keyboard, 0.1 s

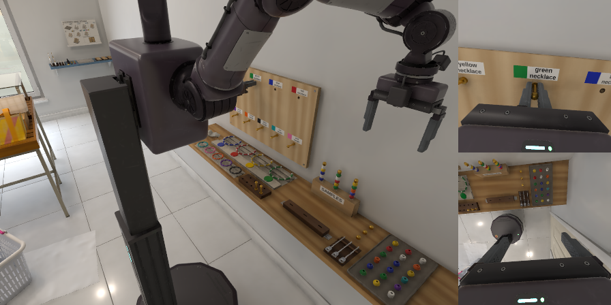R 355 271 517, 0 100 0, 56 0 -83, 110. L 114 395 1357, 82 -1 57, 57 0 -82, 11. Base. Camera 793, -1 51 86, 100 2 0

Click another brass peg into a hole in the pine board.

L> r1 z13
